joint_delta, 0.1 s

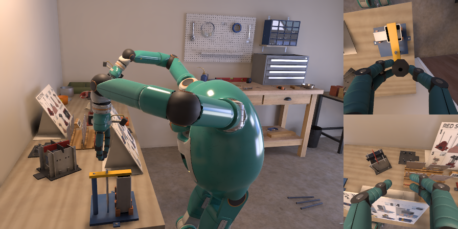R joints 76 110 -48 114 -81 60 -67, 491 -395 1149, 63 11 -77, 17 -99 0, 38, tips 0 -28 146, 12 27 147, -12 27 147. L joints 106 70 -78 99 -75 90 133, 487 222 1059, 4 -1 -100, 17 99 -1, 27, tips 0 23 145, 12 -22 146, -12 -20 146. Torso joints 469. Base. Camera 463 1099 1463, -23 -93 -29, -97 23 4

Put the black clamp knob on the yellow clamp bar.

R500500500500500500500501t500500500i500500500m500500500 L499495498496504500531485t500474489i500522492m500520493 B500500500
